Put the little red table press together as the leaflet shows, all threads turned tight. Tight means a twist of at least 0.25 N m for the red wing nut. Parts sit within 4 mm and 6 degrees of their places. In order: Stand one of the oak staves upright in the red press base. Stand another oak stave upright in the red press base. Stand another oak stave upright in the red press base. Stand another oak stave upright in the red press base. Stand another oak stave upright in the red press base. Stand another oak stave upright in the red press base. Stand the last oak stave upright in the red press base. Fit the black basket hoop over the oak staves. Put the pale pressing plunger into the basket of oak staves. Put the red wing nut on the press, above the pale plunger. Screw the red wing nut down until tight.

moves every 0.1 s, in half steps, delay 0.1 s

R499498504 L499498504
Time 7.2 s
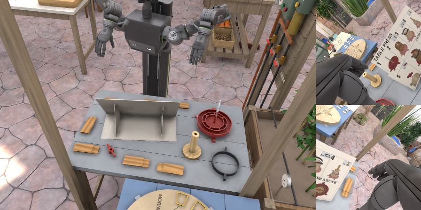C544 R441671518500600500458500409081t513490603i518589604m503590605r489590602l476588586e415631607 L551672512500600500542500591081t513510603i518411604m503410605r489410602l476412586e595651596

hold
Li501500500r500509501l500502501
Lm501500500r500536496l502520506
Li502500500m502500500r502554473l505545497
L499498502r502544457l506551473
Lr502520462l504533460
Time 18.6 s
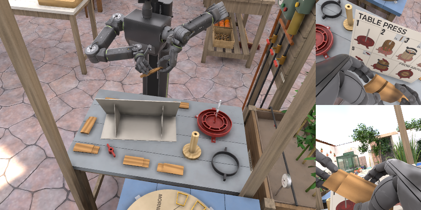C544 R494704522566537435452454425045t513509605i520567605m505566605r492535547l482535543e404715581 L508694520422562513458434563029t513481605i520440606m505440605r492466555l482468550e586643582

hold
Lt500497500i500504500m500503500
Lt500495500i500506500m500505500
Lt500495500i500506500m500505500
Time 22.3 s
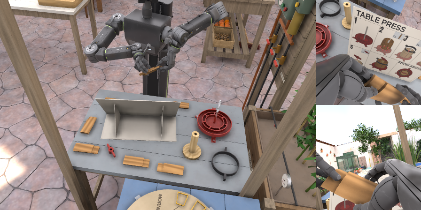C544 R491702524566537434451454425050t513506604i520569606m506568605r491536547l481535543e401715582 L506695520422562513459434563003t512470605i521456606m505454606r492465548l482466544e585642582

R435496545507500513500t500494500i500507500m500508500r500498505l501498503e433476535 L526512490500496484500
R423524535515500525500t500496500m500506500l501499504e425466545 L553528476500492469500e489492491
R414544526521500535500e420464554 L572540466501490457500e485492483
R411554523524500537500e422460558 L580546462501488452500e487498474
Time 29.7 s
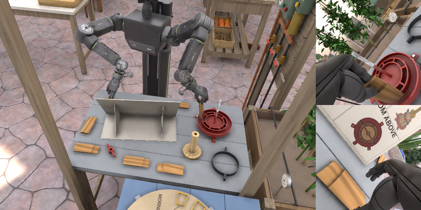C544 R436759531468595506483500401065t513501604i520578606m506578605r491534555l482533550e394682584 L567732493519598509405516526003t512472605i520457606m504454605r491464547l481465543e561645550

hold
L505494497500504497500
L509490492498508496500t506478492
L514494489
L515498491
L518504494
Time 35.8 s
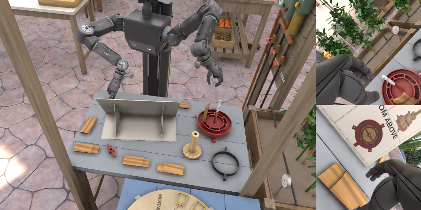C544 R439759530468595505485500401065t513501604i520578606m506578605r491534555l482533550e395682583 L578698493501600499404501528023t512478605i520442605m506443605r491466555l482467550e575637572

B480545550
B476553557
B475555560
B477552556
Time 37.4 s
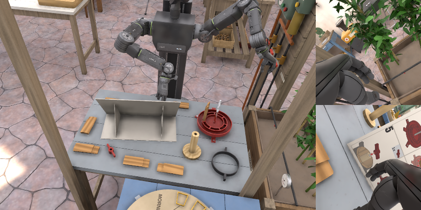C544 R511759523467594496512500401065t513501604i520578606m506578605r491534555l482533550e455682562 L655699526500600499400500501023t512478605i520442605m506443605r491466555l482467550e630637601

hold
hold
R541498507500508487500e535488492
R581500512499516476500e554508485
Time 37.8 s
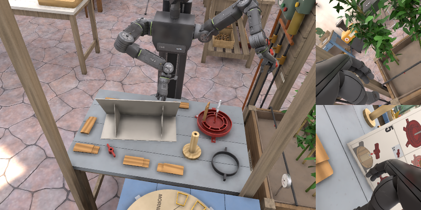C544 R511759523468595496512500401065t513501604i520578606m506578605r491534555l482533550e455682562 L655699526500600499400500501023t512478605i520442605m506443605r491466555l482467550e630637601

R615500517499524466500
R626500520499526463500
R624498519499526460500
R617498518498524462500e569540489
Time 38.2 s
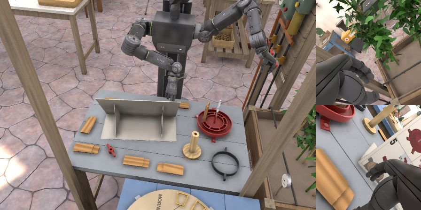C544 R527759526482598499501500400065t513501604i520578606m506578605r491534555l482533550e465685559 L655699526500600499400501501023t512478605i520442605m506443605r491466555l482467550e630637601

R584500514499518473500e552528493
Re531516497
R515500504
R500498503500500497500
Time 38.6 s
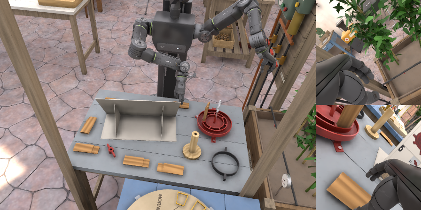C544 R543759528499600500489500401065t513501604i520578606m506578605r491534555l482533550e474690558 L655699526500600499400500501023t512478605i520442605m506443605r491466555l482467550e630636601

hold
hold
R497520500
R498542499
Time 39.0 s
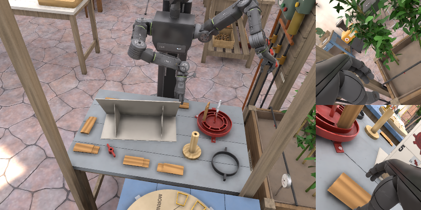C544 R543759528500600500489500401065t513501604i520578606m506578605r491534555l482533550e474691558 L655699526501600499400501501023t512478605i520442605m506443605r491466555l482467550e630636601

R498562499
R499562502e506560502
R499544502e500550503
hold
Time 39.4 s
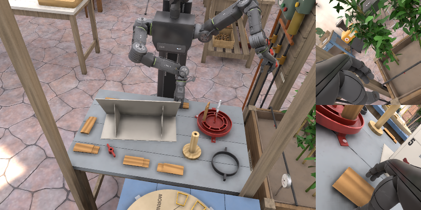C544 R544769528500600500489500401065t513501604i520578606m506578605r491534555l482533550e475697558 L655699526500600499400500501023t512478605i520442605m506443605r491466555l482467550e630636601

hold
Rt500504500i500499500m500497500
Rt500506500i500496500m500495500
hold
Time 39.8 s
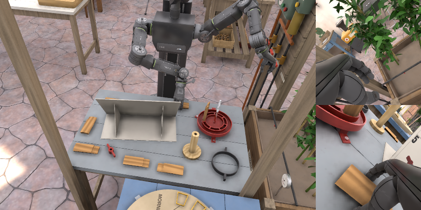C544 R544770528500600500489500401064t513501604i520578606m506577605r491534555l482533550e474701558 L655699526501600499400501501023t512478605i520442605m506443605r491466555l482467550e630637601

Rt500505500i500497500m500495500
Rt500505500i500497500m500495500
Rt500505500i500496500m500495500
Rt500505500m500495500
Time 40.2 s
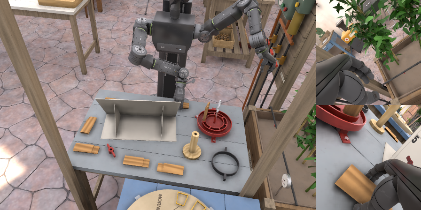C544 R543770528500600500489500401052t513508604i520573606m506571605r491534555l482533550e474701558 L655699526501600499400501501023t512478605i520442605m506443605r491466555l482467550e630637601

Rt500499500i500496500m499500500
Rt500499500i500496500
Ri500496500
Rt500505500i500500499m500497500
Rt501513499i500497500m500494499r500500498l501501498
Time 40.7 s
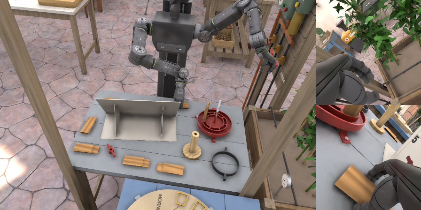C544 R543770528500600500489500401048t513508604i520568606m505570605r491534555l482533550e474701558 L655699526501600499400501501023t512478605i520442605m506443605r491466555l482467550e630637601

Rt501521497i499493499m500491498
Rt501520497i499491499m500490498r500500497
Rt501520496i499489498m500488497l500500498
Rr500500498
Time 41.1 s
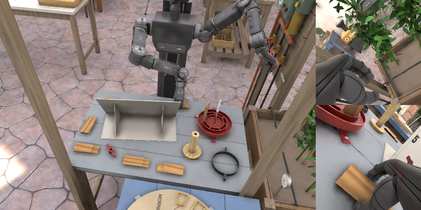C544 R543770528500600500489500401043t513512604i520568605m505568605r491534553l482533548e474701558 L655699526501600499400501501023t512478605i520442605m506443605r491466555l482467550e630637601

Rr500500498l500500498
Ri499490499r500500498l501500498
hold
Rr500501498l500501498
hold
R499486502 L487500507502508504500t500503500i500497500m500497500
R499462502i500490499r500501498l500501498e501470498 L465502515504520511500
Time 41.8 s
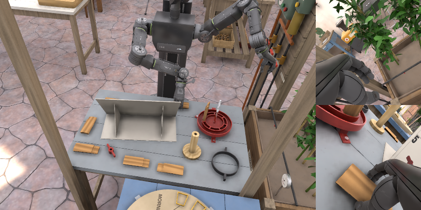C544 R544770528500600500489500401043t513512604i519568605m505567605r491534549l482534544e474701558 L655699526500600499400500501023t512478605i520442605m506443605r491466555l482467550e630637601

R504442501496496502500e503452497 L445504523507532516500i500498500e518506532
R510434500495488503500e504446498 L433506528509540520500e522510536
R517440498491478508500e504466498 L430508528509542520500
R523446493490470510500e504482498 L429506527509542523500
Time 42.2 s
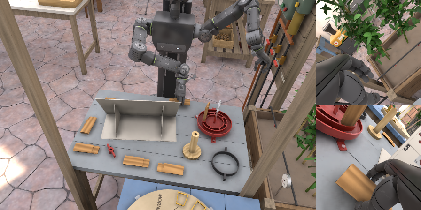C544 R544762527499600498493498400043t513512604i520567605m505567605r492535547l482535543e475694558 L646700529492600504402491519029t512481605i520440605m506440605r491466555l482467550e633637606

R529454493486464511500e503502500 L429508524509542523500e507502526
R532460492484460513500e503518500 L429508524509542523500e502502523
R535462492481458513500e500518500 L428508522511542522500
R533462491481458513500e500518500 L428506516511542522500
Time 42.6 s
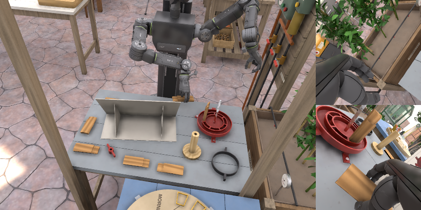C544 R549755526494599491511492401043t513512604i520567605m505567605r492535547l482535543e475693558 L636701532482598511410479539029t512481605i520440605m506440605r491466555l482467550e634638611

R533464494480458515500e502524501 L427508507511542522500
R532464495482458516500e504524501 L426508499509542523500
R531464497482458516500e504510501 L422508491509542523500e503504471
R530468498482458516500e506508499 L420510484509542523500e494506459
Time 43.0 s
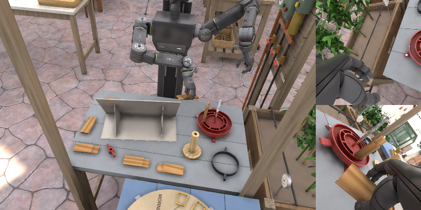C544 R555748524488597477538483409042t513513604i520567605m505567605r492535547l482535543e475696558 L622703534474594524428465559029t512481605i520440605m506440605r491466555l482467550e637640611

R530466498480460518500e506500499 L419508476508542522500
R528466500481460520500e506498499 L417508466508542522500
R527468501481460520500e510504500 L417508456509540523500
R527468501481460520500e506496499 L415510449509540523500
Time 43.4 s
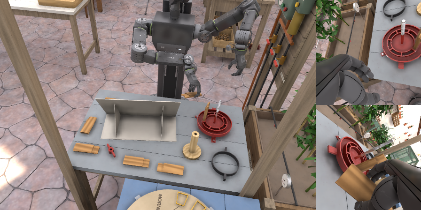C544 R560743523485592463561479423042t513513604i520567605m505567605r492535547l482535543e476697558 L608704529470588536449453573029t512481605i520440605m506440605r491466555l482467550e636642603

R526470503481462520500e507500501 L413510442509542523500
R525472505479462522500e510504500 L410512440508542522500
R525472507479462522500e507498501 L411508438508542522500e464528401
R525476507479462522500e506504499 L411510438509540523500e456536402
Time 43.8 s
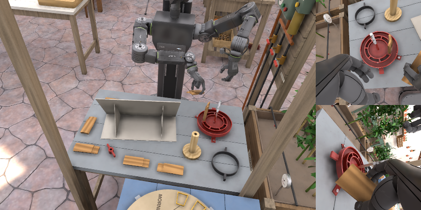C544 R565738523484585450579480441042t513513604i520567605m505567605r492535547l482535543e477697558 L594706520469582548474444579029t512481605i520440605m506440605r491466555l482467550e632644588

R522474508479462522500e503502500 L412510436508540525500
R522474508478464524500e503498500 L411510435508540525500
R521476509478464524500e503502500 L424510448506534521500
R521476509480464525500e510496500 L450506470
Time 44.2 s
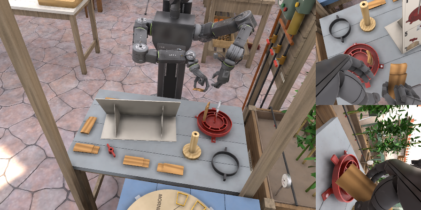C544 R569733523486576437591486462042t513513604i520567605m505567605r492535547l482535543e478697558 L580707509472575560501438578029t512481605i520440605m506440605r491466555l482467550e624650573

R521476509480464525500e507502501
R521476509480464525500e507502501 L494498501499502502500
R515482510481470520500
R508488506
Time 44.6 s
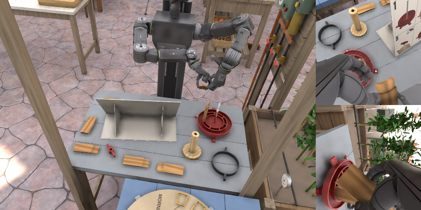C544 R573729524490566425599496483042t513513604i520567605m505567605r492535547l482535543e480696558 L576708507473573562508437577029t512481605i520440605m506440605r491466555l482467550e620652566

hold
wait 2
R500498503
L496500505
L491512514503502500500
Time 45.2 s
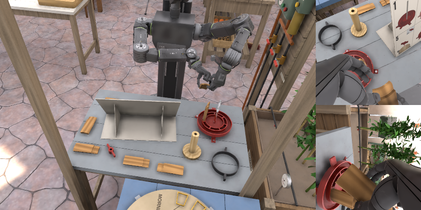C544 R574728524492563422599499489042t513513604i520567605m505567605r492535547l482535543e480696558 L576708506473574562508438578029t512481605i520440605m506440605r491466555l482467550e620652566

L487524523503504500500
L485534531504504501500
L486534533
L488532531e515516504
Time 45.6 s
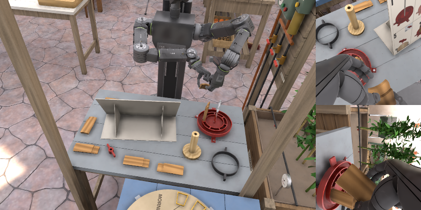C544 R574728524492563423599499489042t513513604i520567605m505567605r492535547l482535543e480696558 L575711509474573564510436577029t512481605i520440605m506440605r491466555l482467550e621652567

L489528530e519522502
L491518521e514520499
Le507512498
hold
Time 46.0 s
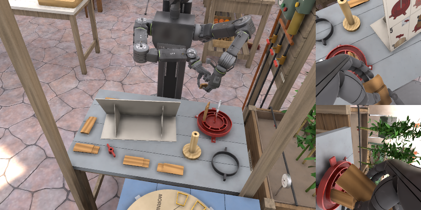C544 R574728524492563423599499489042t513513604i520567605m505567605r492535547l482535543e480696558 L573716513474572564510436576029t512481605i520440605m506440605r491466555l482467550e624655568

Lt500495500i500503500m500503500
Lt500493500i500505500m500505500
Li500505500
Lt500494500i500505500m500505500
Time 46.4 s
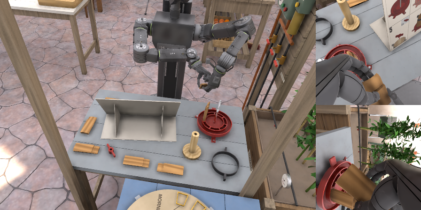C544 R574728524492563423599499489042t513513604i520567605m505567605r492535547l482535543e480696558 L573717514474572564510436576025t512479605i520441605m506442605r491466555l482467550e624655568

Lt500495500i500505500m500505500
Lt500495500i500505500m500505500
Lt500494500i500505500m500505500
Lt500494500i500505500m500505500
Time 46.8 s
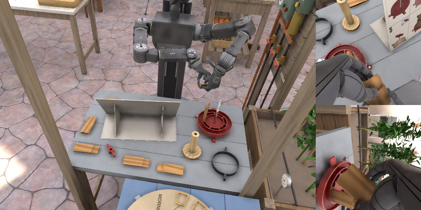C544 R574728524492563423599499489042t513513604i520567605m505567605r492535547l482535543e480696558 L573717514474572564510436576010t512471605i520449605m506449605r491466555l482467550e624655568

Li500506500m500505500
Lt501495498i499502499m499502499
Lt501487495i498505497m499504497r500500499l500500499
Lt502481492i498507497m499506496r500500497l500500498
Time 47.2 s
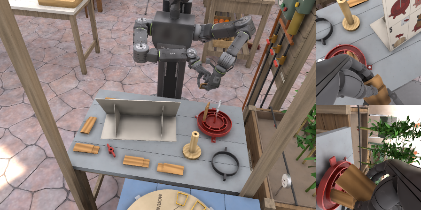C544 R574728524492563423599499489042t513513604i520567605m505567605r492535547l482535543e480696558 L573717514474572564510436576005t512470606i521452606m506452606r491466555l482467550e624655568

Lt502480492i498509497m500508496
Lt502482492l501500498
Li499510496r500500498l501499498
Lr500500498
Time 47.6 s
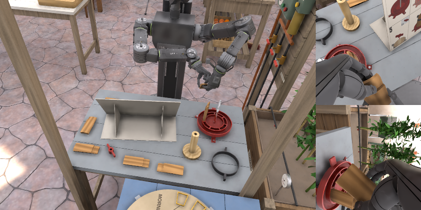C544 R574728524492563423599499489042t513513604i520567605m505567605r492535547l482535543e480696558 L573717514474572564510436576003t512467605i519451606m506451605r491466553l482467548e624655568

Lr500500498l500500498
hold
Lr500500498l500500498
Rt500510499i499495500m500494499
R499498504t501500500i500500501m500499500
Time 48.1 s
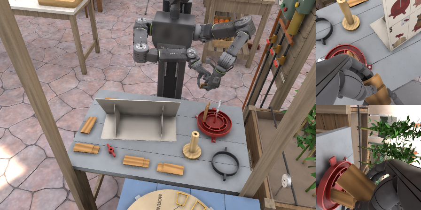C544 R574728524492563423599499489042t513513604i520567605m505567605r492535547l482535543e480696558 L573717514474572564510436576003t513468604i521452605m506452605r492466550l482467545e624655568

Rt500499500i500501500m500501500 Lr500499498l500499499
Rt500499500i500501500m500502500
R499488514t500499500i500502500m500502500
R502474533t500498500i500503500m500503500
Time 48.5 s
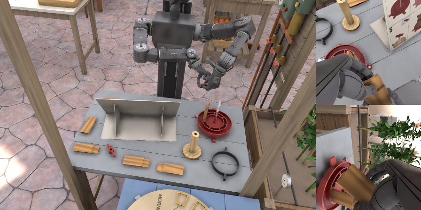C544 R574728524492563423599499489046t513511604i520569605m505569605r492535547l482535543e480696558 L573717514474572564510436576003t513468604i521452605m506452605r492465548l482466544e624655568

R502458551t500490500i500508500m500508500r500499503l500499503
R506450562t500486500i500511500m500511500e510464500
R485464544505506497500t500495500i500504500m500504500l501497503e497464500 L503502503493496499500t503482493i498508497m498510495r500499499l500499499
R448488507513518490500t500498500i500502500m500502500r500499505l501499503e462488500 L512508504479488501500
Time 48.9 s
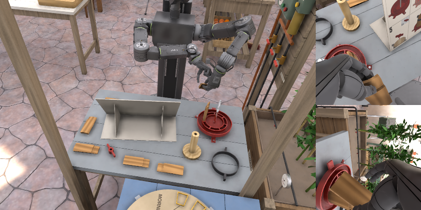C544 R574723531492563423599499489062t513502605i520577606m505577605r492534550l481534545e481693558 L573717514474572564510436576003t512467604i521452605m506451605r492465548l482466544e624655568

R409514470520530482500i500499500m500499500l500500503e425516501 L520514504466482501500
R388528450525536479500l500500503 L522518505459476503500
R382534445525538479500 L523518503456476503500
R381534447526536477500r500500501 L523518503456476503500
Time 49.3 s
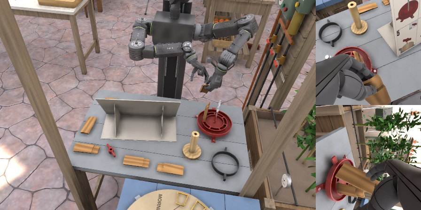C544 R563724529487570430597493475066t513500605i520578606m505578605r492533554l482533548e471693558 L575719513469581550503448586003t512468604i521452605m505451605r492464547l482465543e630655574

R381534450523538478500l500500501 L523518506456476503500
R380534454523538478500 L523518506456476503500
R376536459522540479500e410532535 L523518506456476503500
R376538466522540479500e413528540 L523520506456476503500e512482536
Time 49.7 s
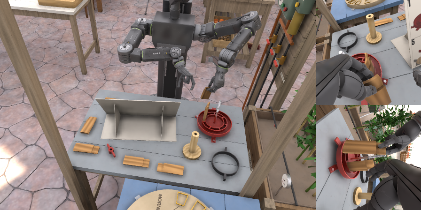C544 R546729521484580443589487457066t513500605i520578606m505578605r492533555l482533550e455701561 L579723513463589527492469595003t512468604i521452605m505451605r492464547l482465543e637654584

R372538473522540479500e414526546 L522522508458476504500e522504530
R370540479521540481500e416526550 L519522508458476504500e545548527
R368540485519540480500e415526557 L521522506458476504500
R368542491518542481500e419522561 L520520504456476503500
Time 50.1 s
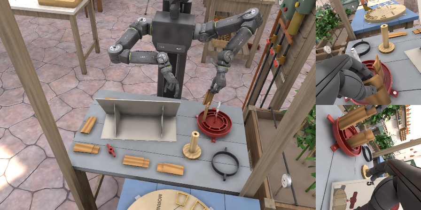C544 R522737515483590460573484433066t513500605i520578606m505578605r492533555l482533550e440705568 L583727513459591495478495597003t512467604i521452605m505451605r492464547l482465543e641654590

R366542497518542481500 L517514501462478502500
R365540504517542483500
R363540510517542483500 L504500501487494500500t504482493i497508497r500499500
R362538517515542484500
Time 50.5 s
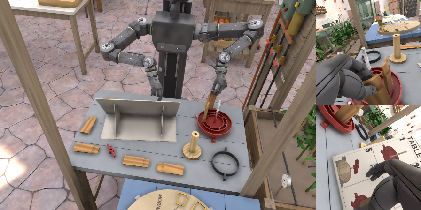C544 R503743514486595472556484418066t513500605i520578606m505578605r492533555l482533550e426709579 L586730512459587473467514593003t512467604i521452605m505451605r492464547l482465543e650671593

R366536522515542484500
R368534529514542486500 L500498503
R368530535513542487500e446492582
R368528542512542489500e450486583
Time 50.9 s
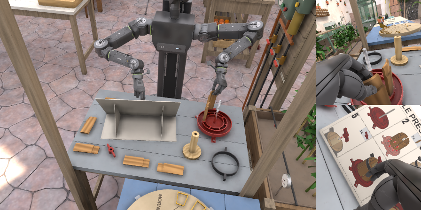C544 R478750517491598486530489405066t513500605i520578606m505578605r492533555l482533550e415711592 L586730512460586469465517592003t512467604i519452605m505452605r492464547l482465543e651673594

R367526546512544489500e453480586
R369526550512544489500e458482590
R369526550510544490500e465476585
R370526552509542489500
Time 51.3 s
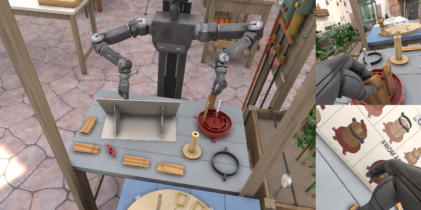C544 R456755524495600494505495400066t513500605i520578606m505578605r492533555l482533550e407708607 L586730512460586469466517592003t512467604i519452605m505452605r492464547l482465543e651673594

R392522544508536491500
R433512528
hold
R495500503502502501500
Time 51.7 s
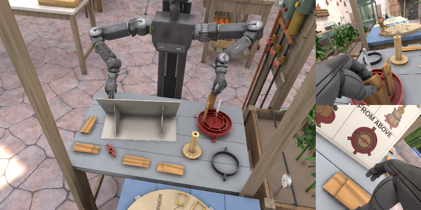C544 R437759531500600499483499401066t513500605i520578606m505578605r492533555l482533550e402704619 L586730512460586469466517592003t512467604i519452605m505452605r492464547l482465543e651673594

hold
Lt502483493i499509496
R500498503
hold
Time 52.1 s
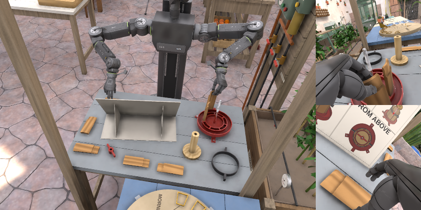C544 R436759531500600500482500402066t513500605i520578606m505578605r492533555l482533550e402704619 L586730512460586469465517592003t512467604i519452605m505452605r492464547l482465543e651673594

hold
L503498503
hold
hold
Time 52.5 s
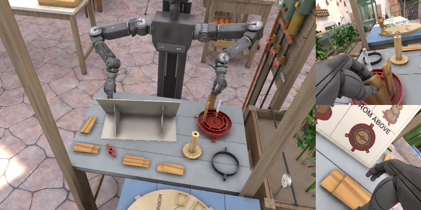C544 R436759532500600500483500402066t513500605i520578606m505578605r492533555l482533550e402704620 L586730512460586469466517592003t512467604i519452605m505452605r492464547l482465543e651673594

hold
L502502491499498502500
L504508480497496500500
L504510470496496502500
L505512468494496501500
